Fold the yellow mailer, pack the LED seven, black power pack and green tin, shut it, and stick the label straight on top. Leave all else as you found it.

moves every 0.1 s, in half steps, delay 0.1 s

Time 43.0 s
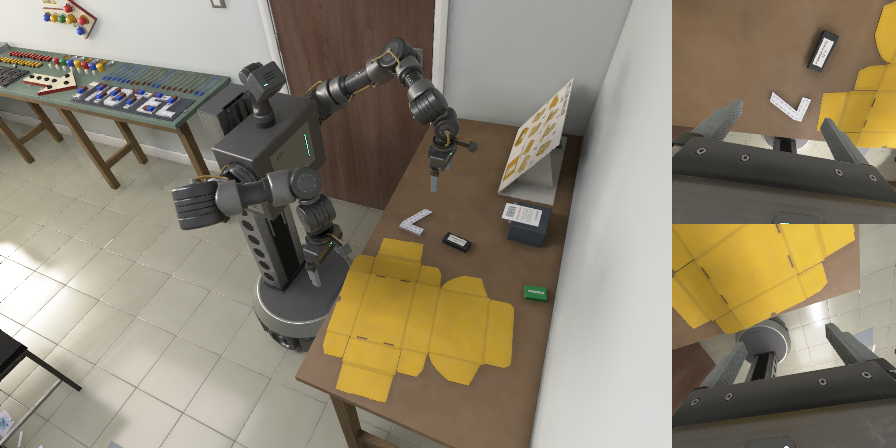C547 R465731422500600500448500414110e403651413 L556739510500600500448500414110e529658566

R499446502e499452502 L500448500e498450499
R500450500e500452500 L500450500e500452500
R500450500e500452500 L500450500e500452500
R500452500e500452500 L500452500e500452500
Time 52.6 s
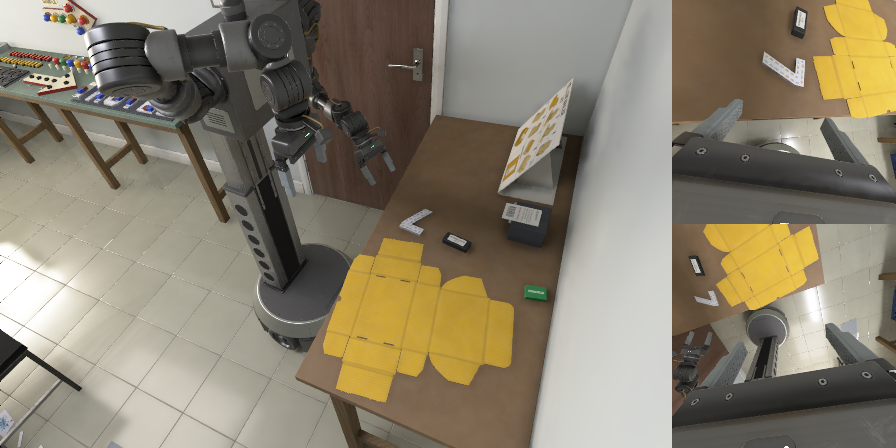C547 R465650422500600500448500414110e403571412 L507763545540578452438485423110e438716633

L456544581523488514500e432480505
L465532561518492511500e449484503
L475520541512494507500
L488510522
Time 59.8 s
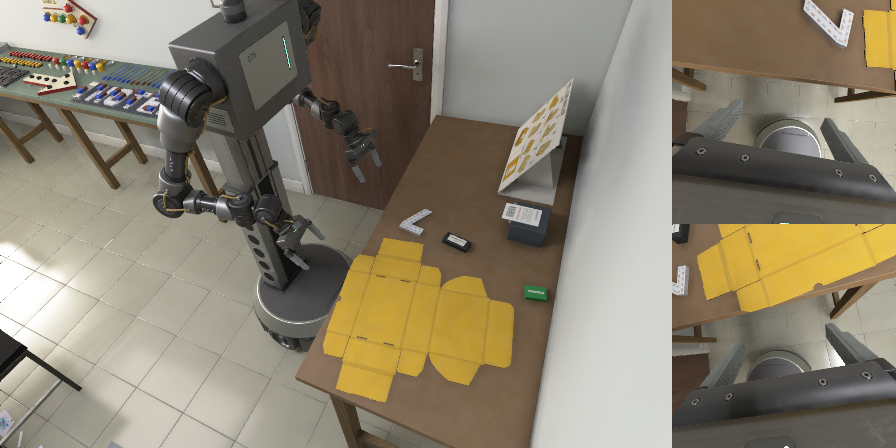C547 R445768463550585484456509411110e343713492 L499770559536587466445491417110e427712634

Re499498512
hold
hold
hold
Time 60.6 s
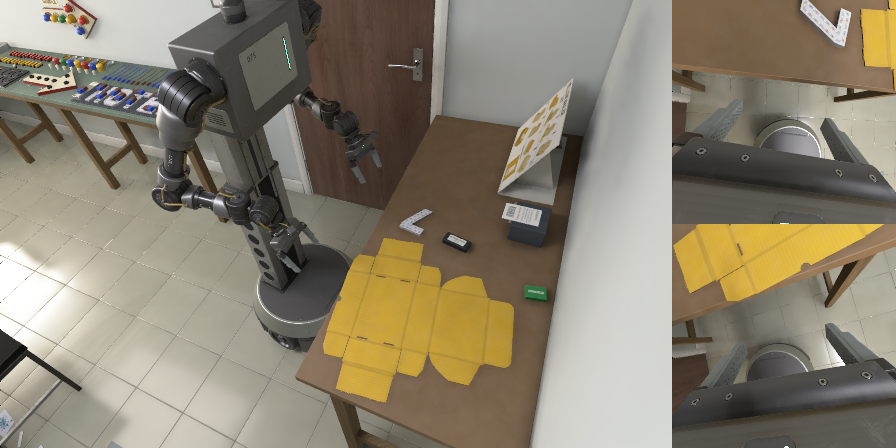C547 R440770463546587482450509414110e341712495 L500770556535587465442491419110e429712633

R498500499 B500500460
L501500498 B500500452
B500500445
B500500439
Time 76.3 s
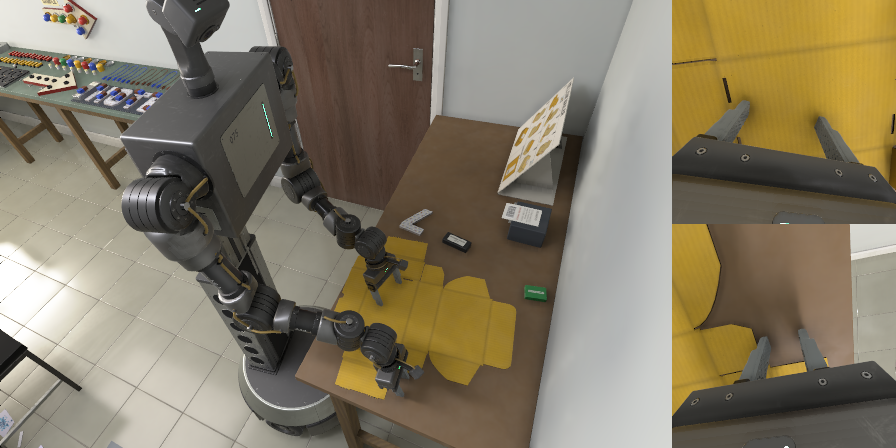C547 R509791363524597490462500407040e422722386 L506790436520596483435500424092e443724500

hold
R506492510 L500514500
R506482510
R506468516
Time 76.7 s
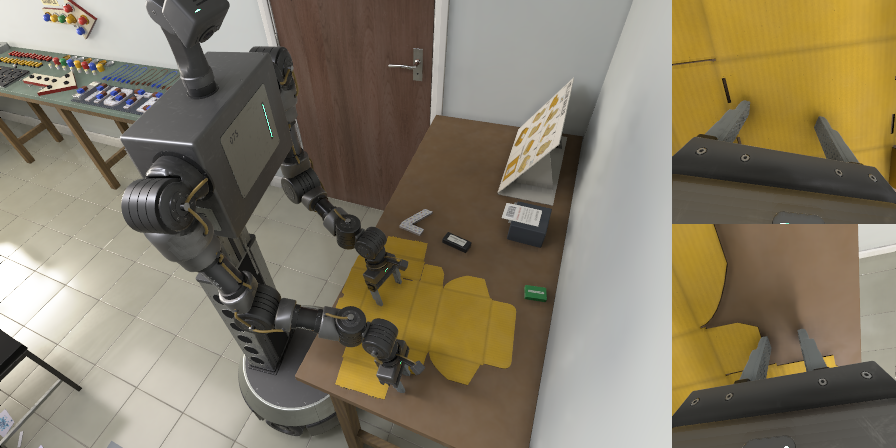C547 R509790364524596489462499408039e422722386 L506790436520596483435500424092e443724500

R508456523
R514448535502496492500
R520450549500494484500
R524466564500492477500
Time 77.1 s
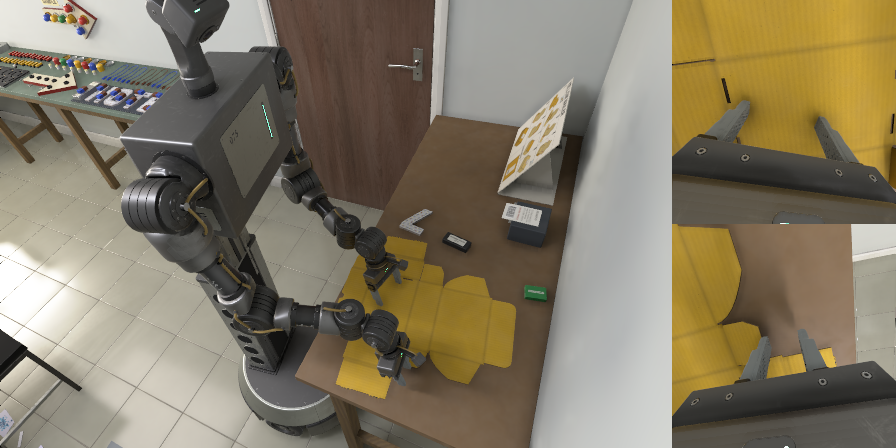C547 R511781367527596489462500407038e420722386 L505790436520596483436500424092e443724500

R530486581500490477500
R532510589503492488500
R534522583504496501500
R529536570505500512500
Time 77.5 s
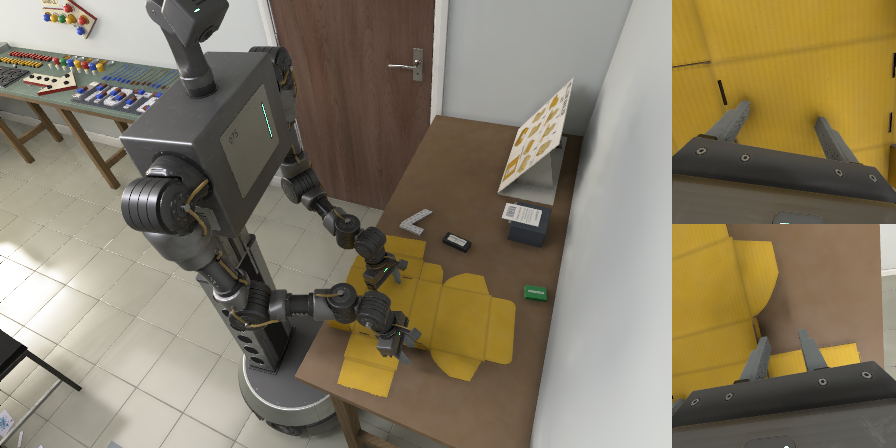C547 R515778380538592490467504406040e418723390 L505790436520596483435500424091e443724500

R524548558504500518500
R517546538502502517500
R511536522501502513500
R506520510502500507500
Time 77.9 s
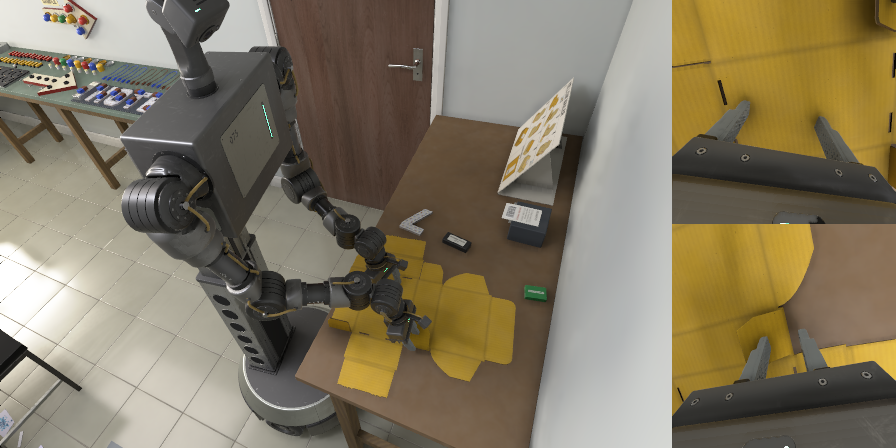C547 R520786392528596492466502406040e430719395 L505790436520597483435500424091e443724500

R501502502502500501500e500502492
R500464494499498489500e469512477
R499428489497498479500e446518471 L505510503500500500460
R496406484498498475500e440518468 L518488526500500500460
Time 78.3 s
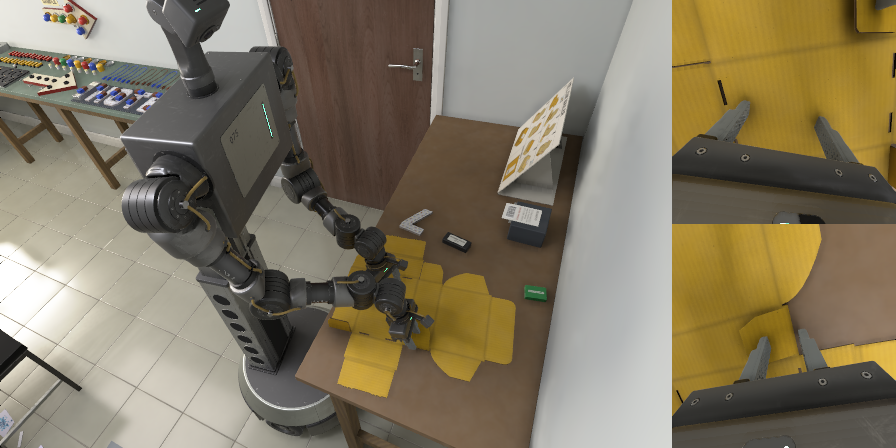C547 R520786392529595492466503406040e429720393 L505790436520597483435500424091e443724500

R489406487498496477540 L536464553500500500460
R470434511497492487540 L552462576498494499460
R447466544497484497540 L561476589498484499465
R433496565497482505536 L562492593498478499500
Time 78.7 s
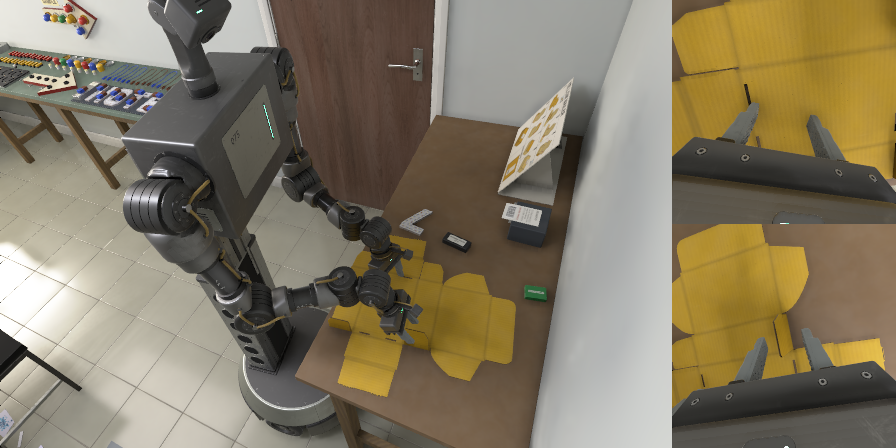C547 R516768392543590492471506405063e416723385 L513785446520597483437500422053e441724504

R430514568498480508500 L566494592501478498500
R439534565499478512500 L572498587501478498500
R450548555498474516500 L583498578501476498500
R461560545497474518500 L593502554498476499500
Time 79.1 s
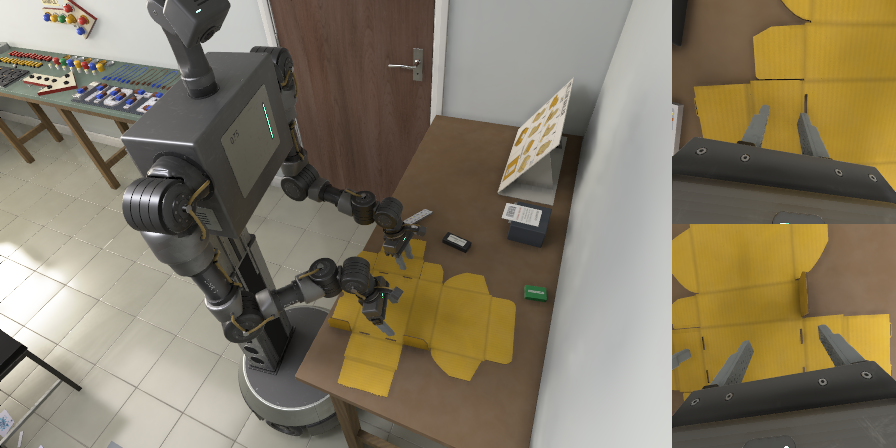C547 R503772404538592496484503401091e410724385 L526784463523596486450499414040e444724504

R470566533497474520500 L601508531500476500500
R479574523498478516500 L595522515500478500500
R486572513499484512500 L582534511502480501500
R492558508500490506500 L548536507502486501500
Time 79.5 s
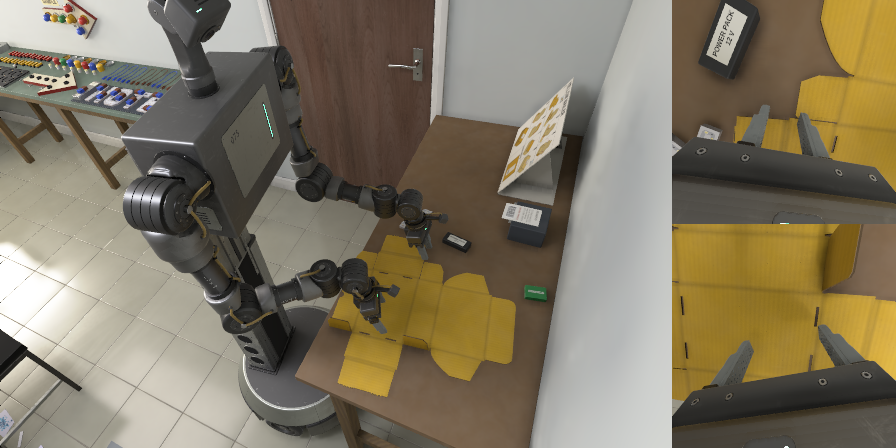C547 R498783410528596499499500400091e409724390 L542786469525596489462499407040e456722500

R495536503 L518528503502490501500
R498516501 L500516500
L498508501
hold
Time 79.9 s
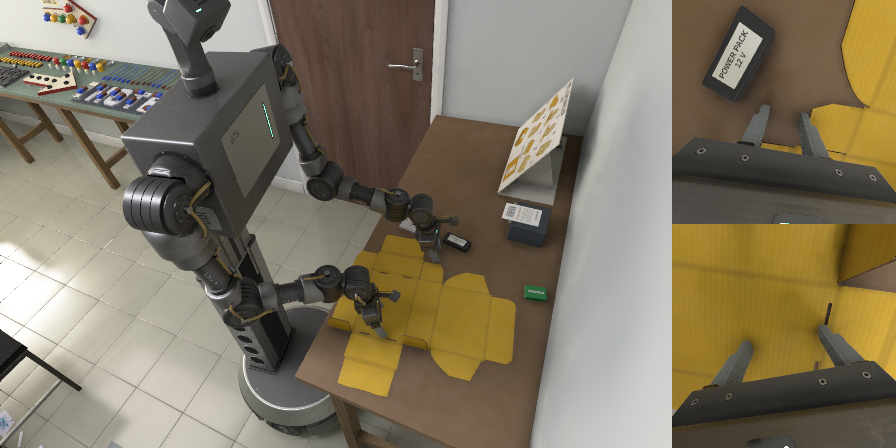C547 R498790411526596501504500400091e409724393 L549791470525596491469500405040e463720498

hold
L490506491499498502500
L481504485499496502500
L480504482
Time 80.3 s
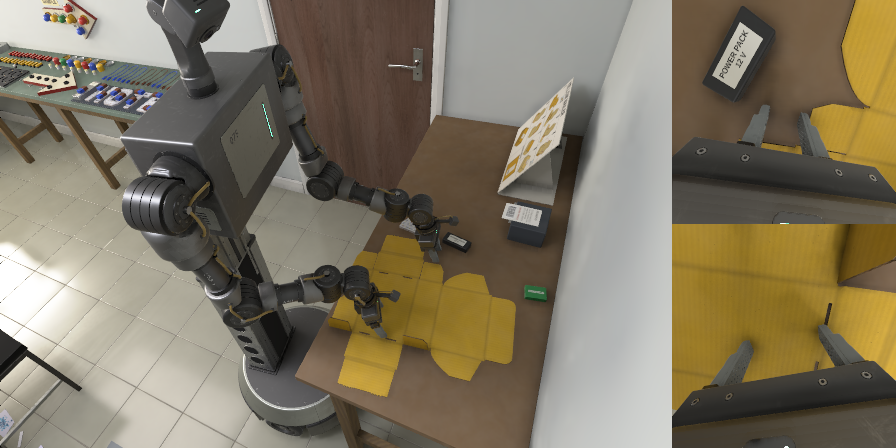C547 R498790411526596501504500400091e409724393 L548791470526596492470500405040e462721498

L487502488
L490496491
L490484489
L490468483
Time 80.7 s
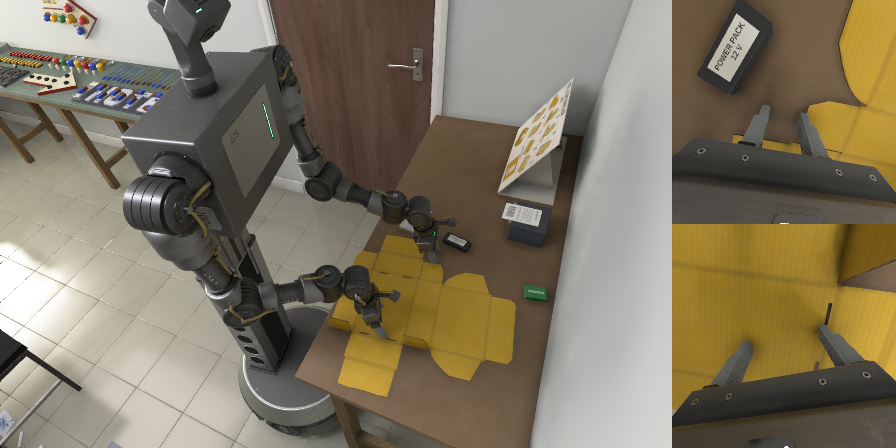C547 R498790411526597501504500400091e409724393 L547790469526596493472500404039e461721499

L488456476
L483448462495504495500
L480448451490508489500
L476464436486510484500
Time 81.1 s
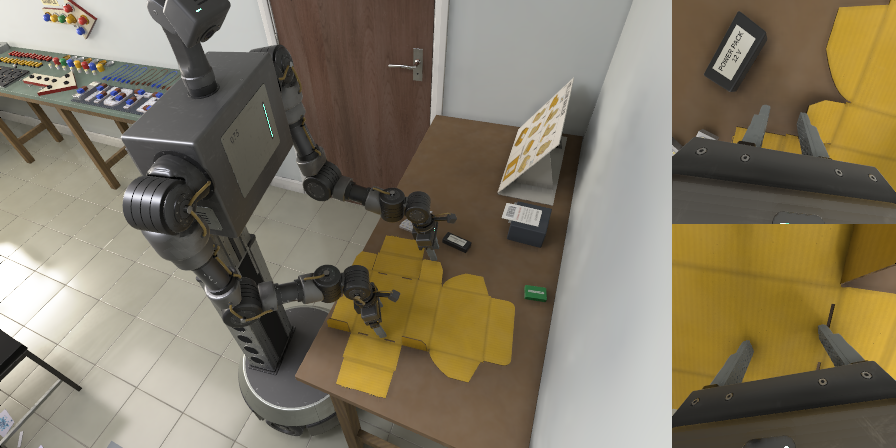C547 R497790411526597501504500400091e409724393 L545781465528595491471500404039e458722500

L471486422486510484500
L466512410490508491500
L473520414498504501500
L478536426503500511500
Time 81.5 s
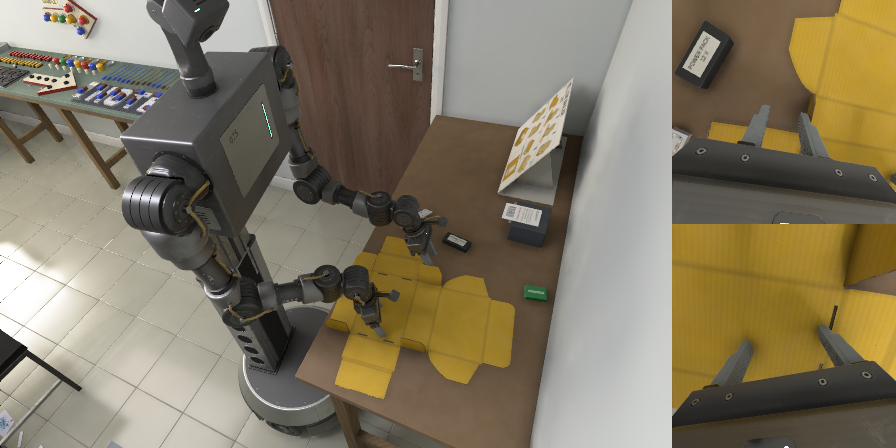C547 R497790412526597501504500400091e409724393 L540779451536592483466496406040e453722495

L481550439508500517500
L488546460508500515500
L494534476507500512500
L497520489
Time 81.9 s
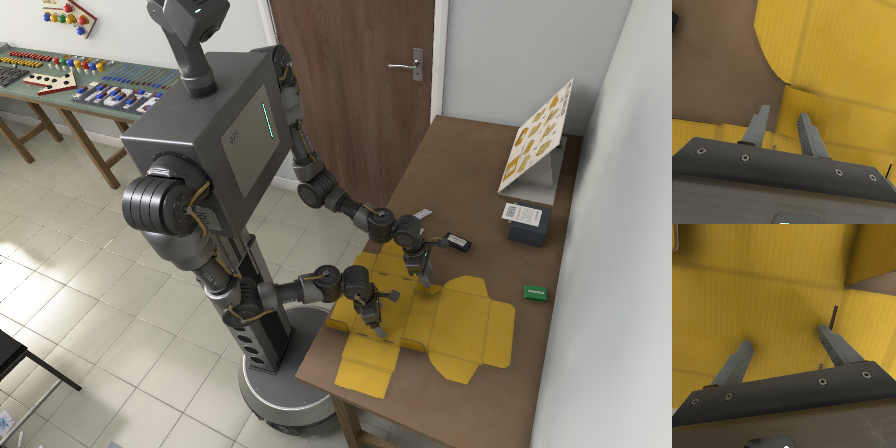C547 R497790411526597501504500400091e409724393 L537787441527595487467497406040e459719488

L501502498500500500500
L503464503492500490500e482510530
L506428510486502482500
L505404522485502477500
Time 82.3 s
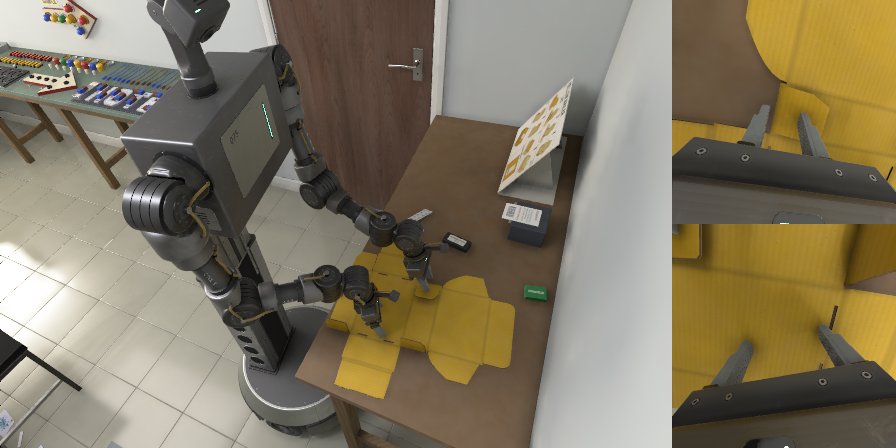C547 R497790411526597501504500400091e409724393 L537784440530594486467496406040e457721492

L498400532487502478500
L479428554
L457464577501500496500
L440494592503498503500
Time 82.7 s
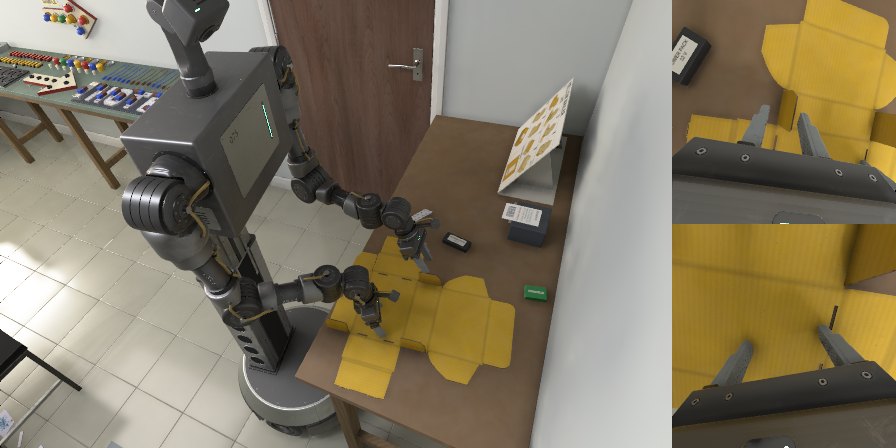C547 R497790411526597501504500400091e409724393 L535768446540589479465493407040e450723501

L435506596505498503500
L431514595505498505500
L430520591507498506500
L428534582506498508500
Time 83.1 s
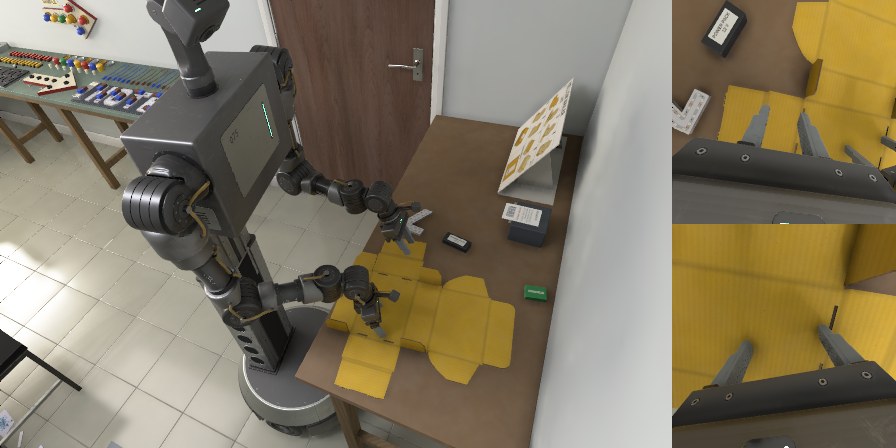C547 R497790411526597501504500400091e409724393 L521768466538591482466496406040e431724515

L428548574508500510500
L424560569507500514500
L425564565508498515500
L431570556508496515500
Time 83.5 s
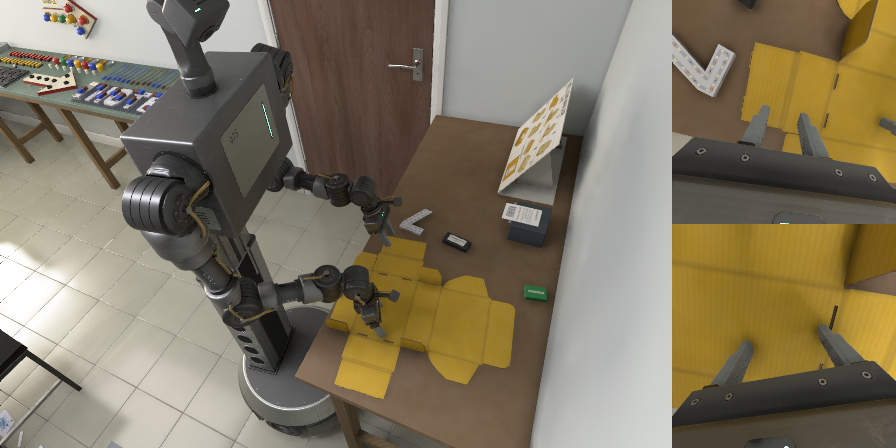C547 R497790411526597501504500400091e409724393 L506778481531594486467497406040e415721516

L446572548508494510500
L467562531506494508500
L487542511503494505500
L499520502
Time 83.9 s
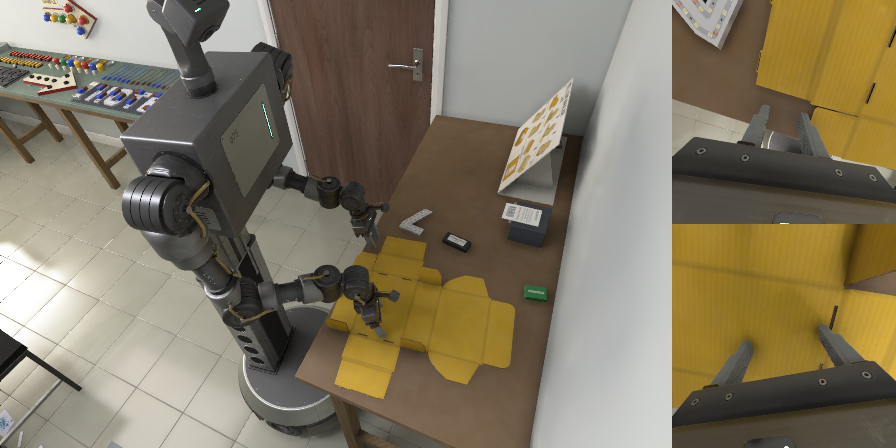C547 R497790411526597501504500400091e409724393 L497789489526596491470499405040e411720518

hold
hold
L497506481500502500500
L493504465500504500500
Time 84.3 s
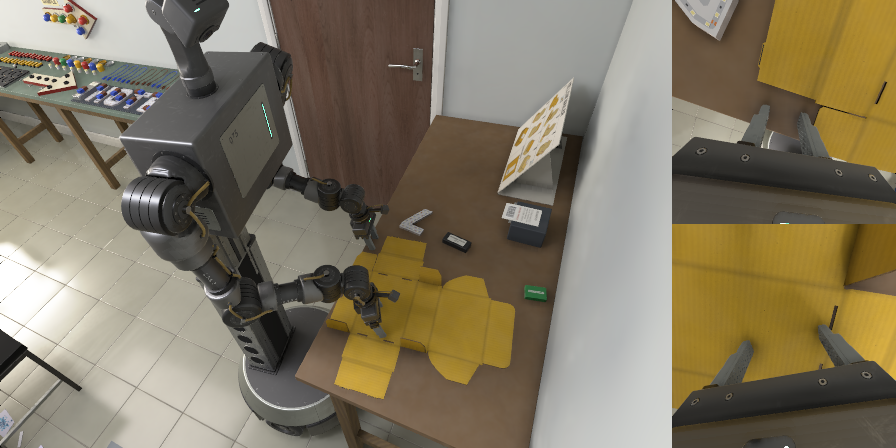C547 R497790411526597501504500400091e409724393 L496791489525596492471500404040e412720518

L493502463499504502500
L495502472
L500494484
L502484486
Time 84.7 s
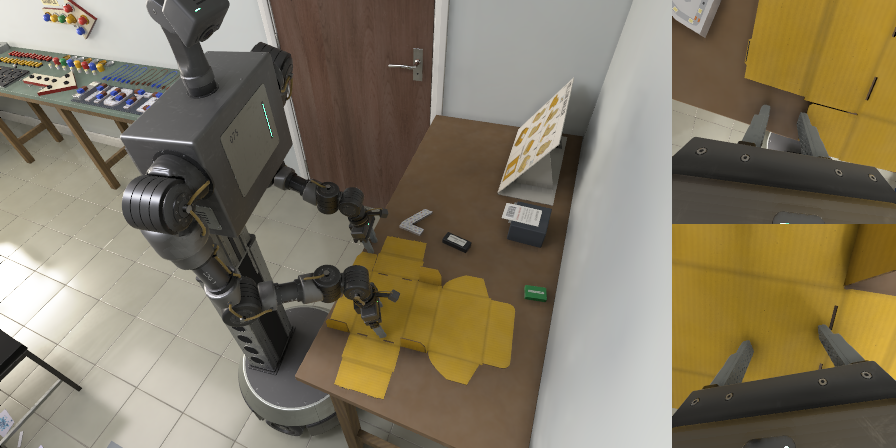C547 R497790411526597501504500400091e409724393 L495791485525597493470500405039e413720520

L500468484
L498454477496502499500
L493448463489504493500
L489448449482508489500
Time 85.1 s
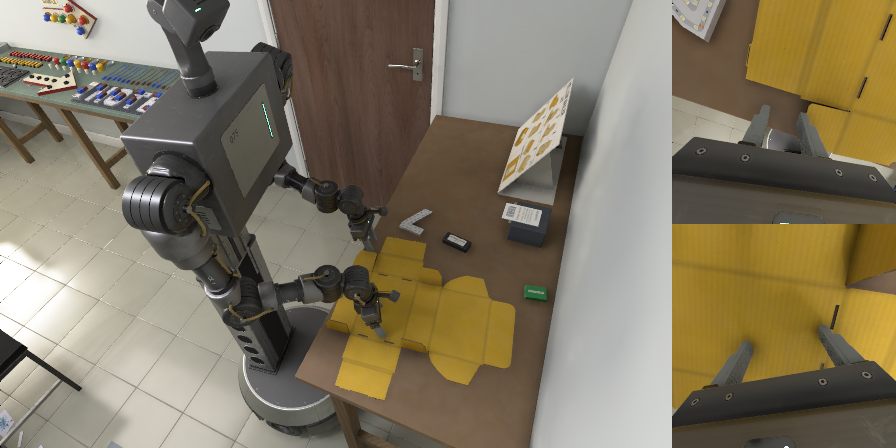C547 R497790411526597501504500400091e409724393 L495786484525597492470500405039e414720523

L481464431475510485500
L477486417475512485500
L471510405481510493500e460488440
L478520413491504502500
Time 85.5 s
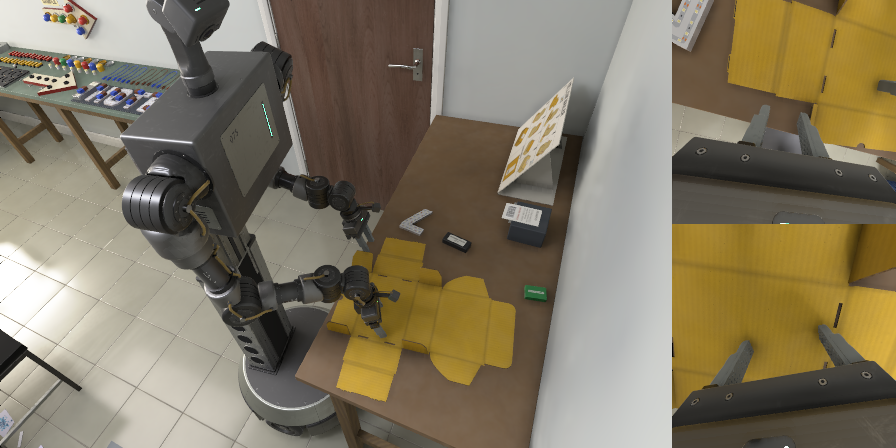C547 R497790412526597501504500400092e409724393 L491779471533592477463490408040e403717514

L478534426503500511500
L481546441513498514500
L486544461515498512500
L492534477512498509500
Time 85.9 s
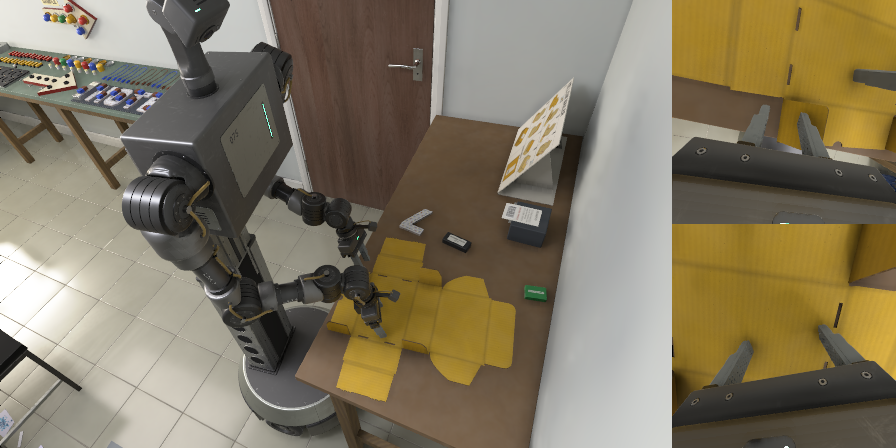C547 R497790412526597501504500400092e409724393 L486786458527594479463490408040e410719508

L496518491507498506500
L501502498501500502500
L503466503489502493500
R501506498 L506430508477506486500
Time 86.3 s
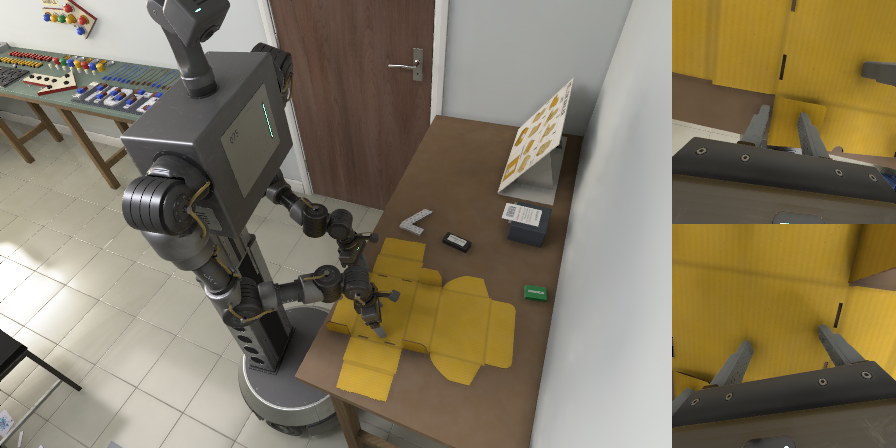C547 R497790412526597501504500400092e409724393 L486788456524596483464492407040e411720508

R503484497498494501500 L508400517474506481500
R505460495496486501500 L508394525480508480540
R512456495491476502500 L505420522493516481540
R512474493489468503500 L502456515505524483540
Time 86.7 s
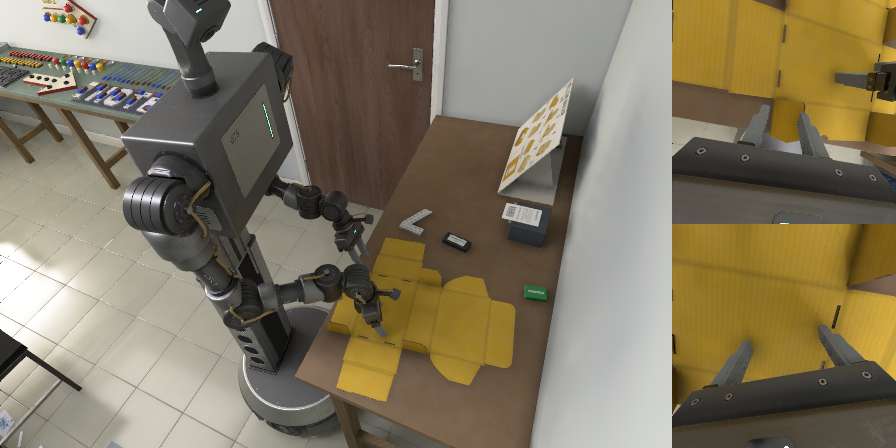C547 R498786411525597501510498400091e410724390 L487770459534589468458484411040e399715512

R515490492489462503500 L499482510513530483540
R517496492489460503500 L500490508515534483539
R517496490489460503500 L498492508517534484500
R517498490489460503500 L497492510517534484500
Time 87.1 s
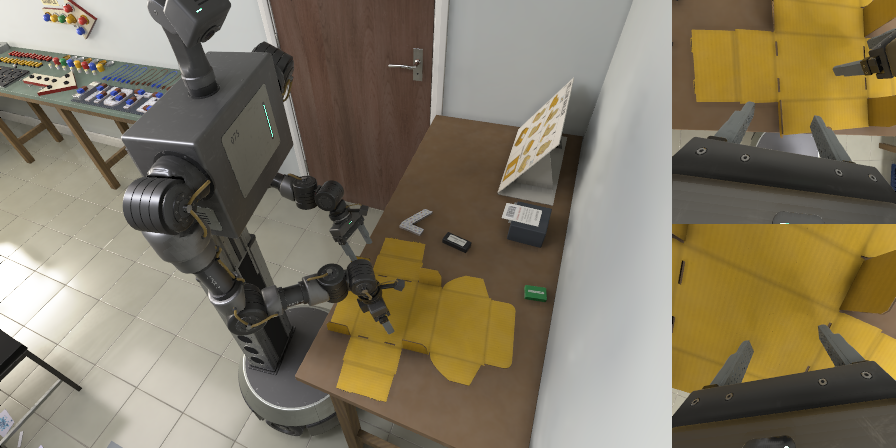C547 R500783410523597499531492405091e414723387 L487766461537587468442494419086e400715518

R517496490489460503500 L495492509517534484500
R518496488489460503500 L497494510517534482500
R517496490489460503500 L498494508519534482500
R517498490489462503500 L495494509519532484500
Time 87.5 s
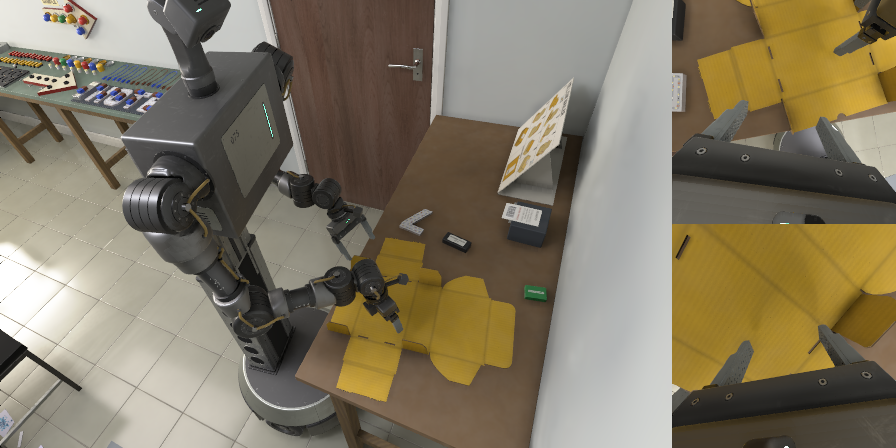C547 R504783408522598498558485420091e419722384 L486764463540586469424513437096e402716525

R517498490489462503500 L496494507519532484500
R517496490487460503500 L496496507517534484500
R517496492487460503500 L497498503518534486500
R517498492489460503500 L497500503517534490500
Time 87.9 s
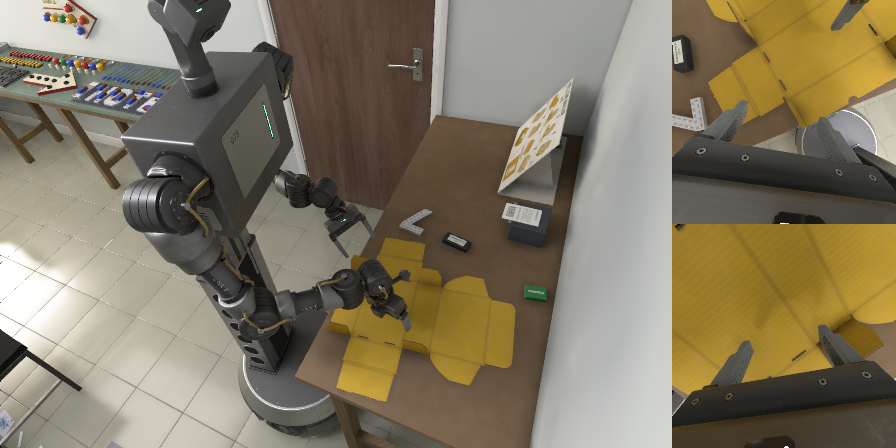C547 R507782406521598495578481440091e424721382 L485763464542586471414528458096e403716528

R517500492489460503500 L496502499519534493500
R520502489490462506500 L496504499520536493500
R529510485498474516500 L497504497520536495500
R538522483505488526500 L499502498520536495500e513510481
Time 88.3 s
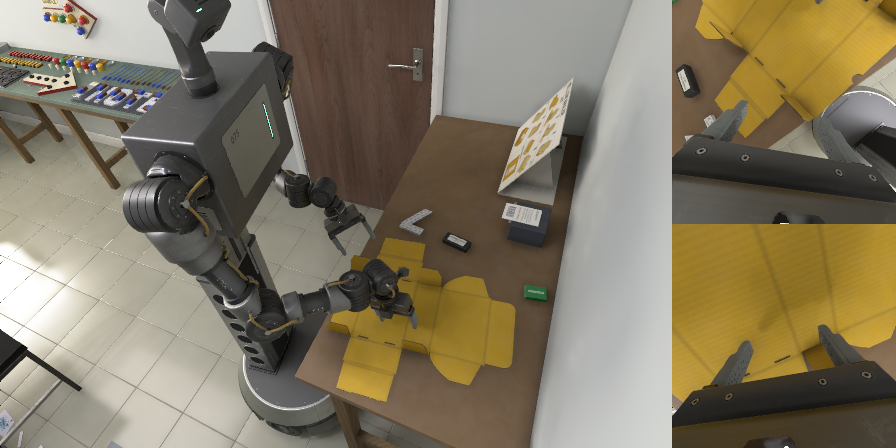C547 R511782404519598493591480463091e430719381 L485764465540587472409537483096e406717528

R534542490509496529500 L499504498520536495500
R522558494510498525500 L499506498520534495500
R505556497 L497506497520534495500
R494540498503500505500 L497510497522534495500
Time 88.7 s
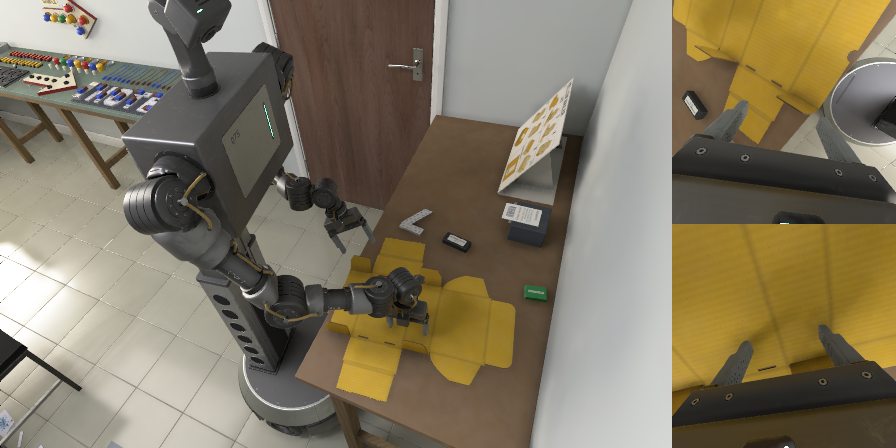C547 R517790402503600498594497466091e442715387 L484764464537589474409540507096e408718525

R492532500 L499530496520530503500
L508554494518522511500
L518582494513512520500e511506468
R490532499 L518596494512504526500e494502438
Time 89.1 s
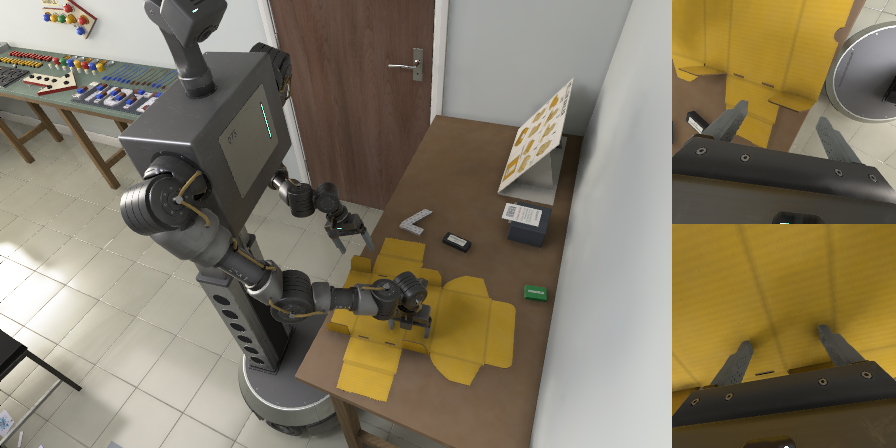C547 R517791402500600500594500466092e446713387 L484771463530593480412535531096e414721520

L509584496508500525500e493500434
L505556495506500516500e501502451
L504528499502500509500e502502478
Le502502492
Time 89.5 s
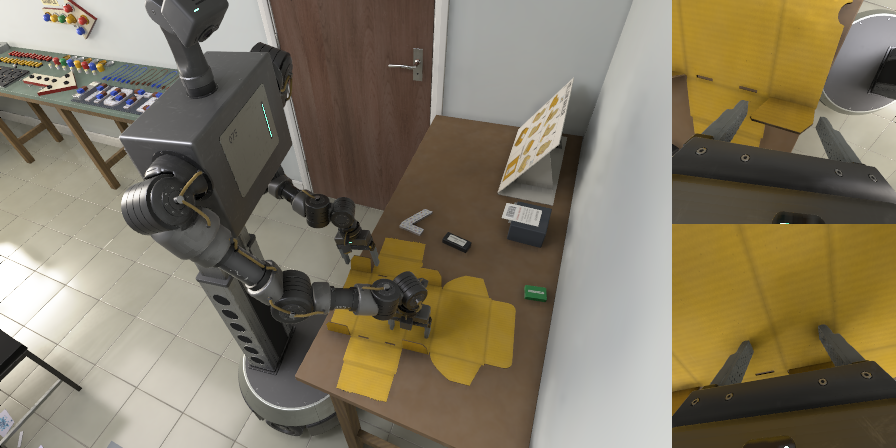C547 R517791402500600500594500466092e446713387 L486784462518597484408522533096e413721510

L504502501
hold
hold
hold
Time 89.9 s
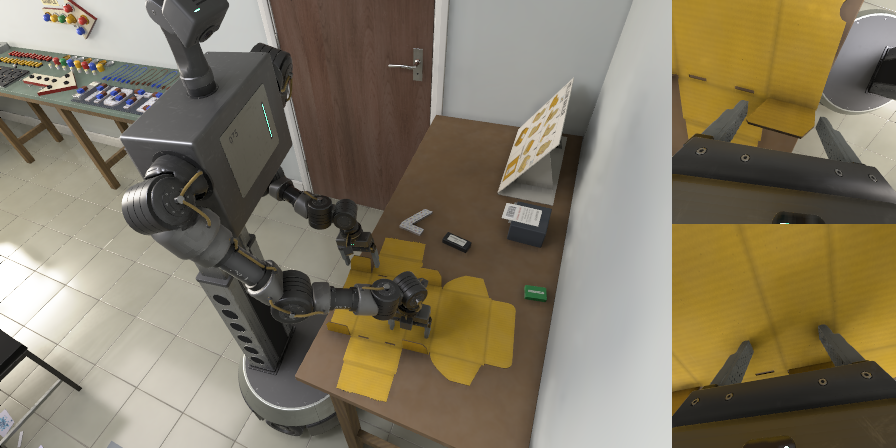C547 R517791402500600500594500466092e446713387 L486786463516597484408521533096e413721509

hold
L507502498
L509502498
hold
L504500499
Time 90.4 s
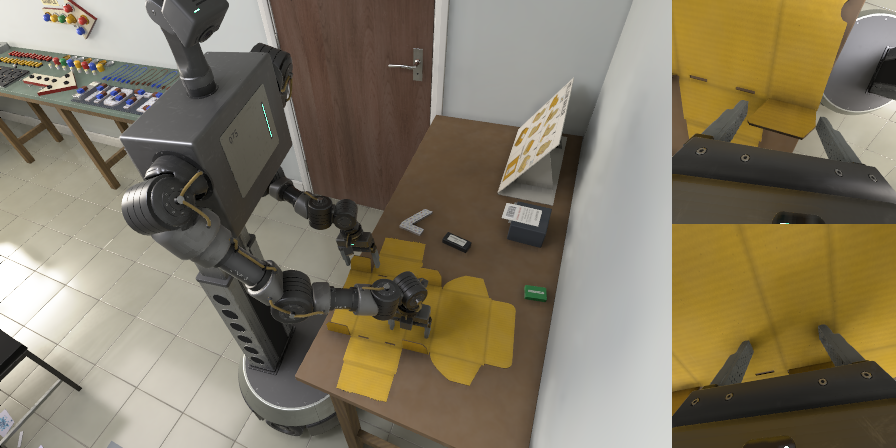C547 R517791402500600500594500466092e446713387 L486786462516597484408521533096e413721509

hold
hold
L511476489501498498500
L518454478499494496500
L527442478499496496500
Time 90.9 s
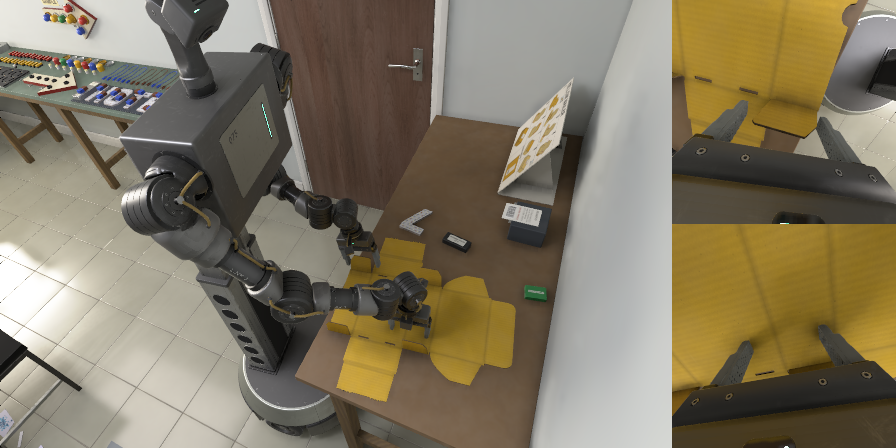C547 R517791402500600500594500466092e446713387 L487783461517597484408522532096e415721511

L531446484499498496500
L541450486498500493500
L548454484496500491500
L557460480494500490500
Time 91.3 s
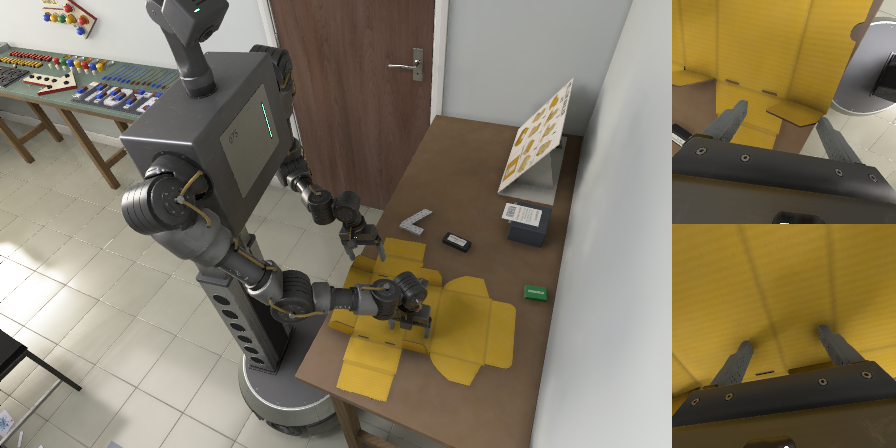C547 R517791402500600500594500466091e446713387 L492772458521596483408526531097e436724523

L566468476497500489500
L571478475497498489500e519504460
L575488475497500489500e496504439
L573502474496500491500e470504418
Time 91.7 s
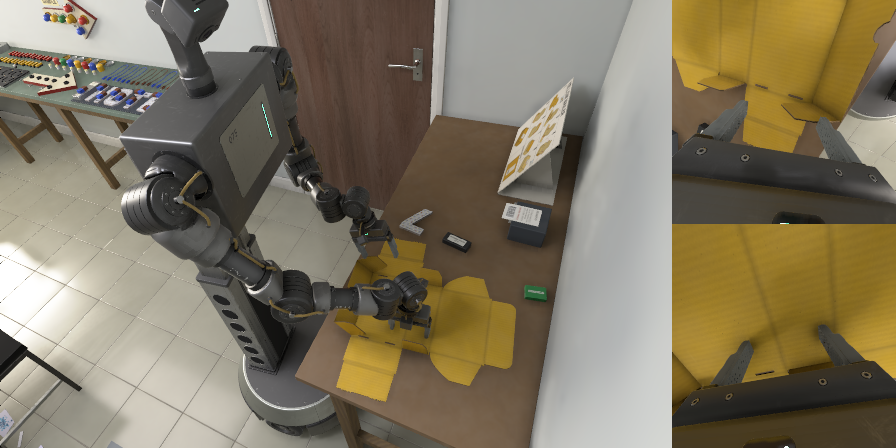C547 R517791402500600500594500466091e446712387 L504766454527594481410532530096e442724517

L562510477498500491500
L516502494499500496500
L473490509500500500500
L465488515e523498570
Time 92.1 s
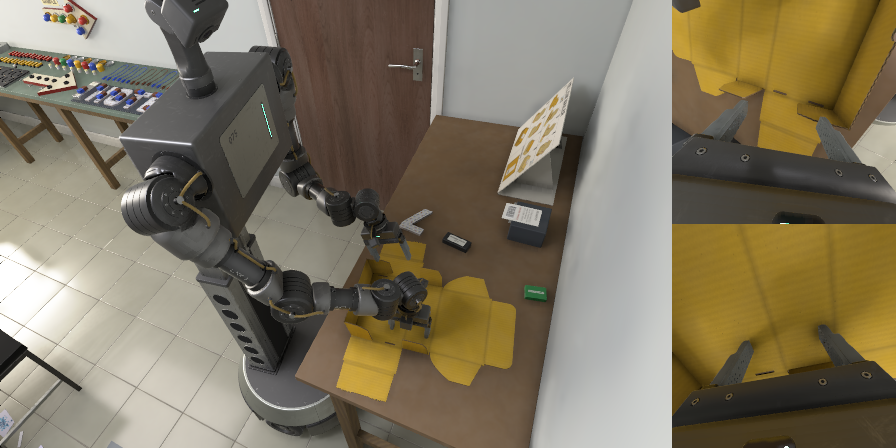C547 R517791402500600500594500466091e446713387 L508766453529594481411534530096e441724513

L483496508e513498551
Le498498531
hold
Le491498516
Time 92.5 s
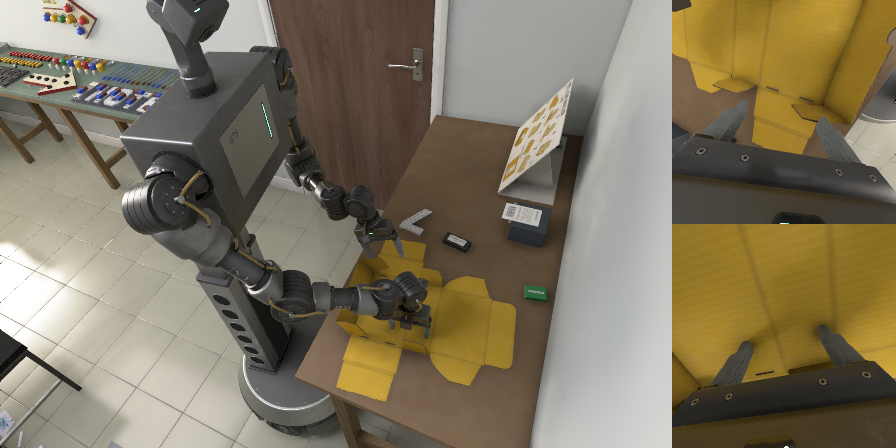C547 R517791402500600500594500466091e446713387 L506765454529594481411534530096e443724521

hold
Le493498517
hold
L498504499500500500474
